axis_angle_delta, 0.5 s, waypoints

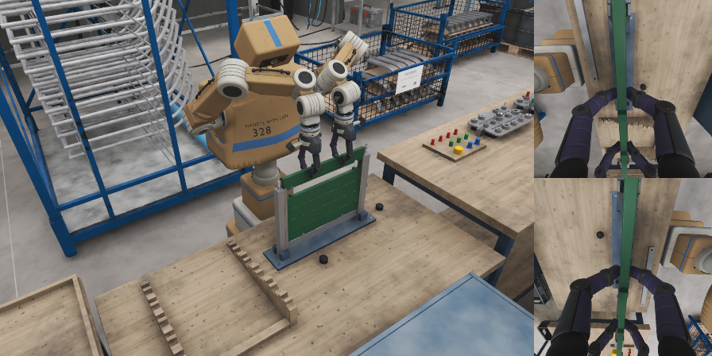R 406 -70 1059, 0 0 -100, -100 -1 0, 6, tips 0 -10 145, 0 13 146. L 406 62 1058, 0 -1 -100, 100 1 0, 6, tips 0 10 146, 0 -12 146. Base. Camera 1247 -712 1779, -71 41 -57, 53 85 -5

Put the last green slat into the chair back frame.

right position: 0.0 0.0 -0.4; rotation: 0.72 -0.02 0.69 0.1; gripper: 0.0; thumb: 0.0 1.5 -0.8; index: 0.0 -2.4 -1.2
left position: 0.0 0.0 -0.3; rotation: 0.99 0.15 -0.06 0.5; gripper: 0.0; thumb: 0.0 -1.6 -0.7; index: 0.0 2.6 -1.4
base: 0.0 0.0 0.0
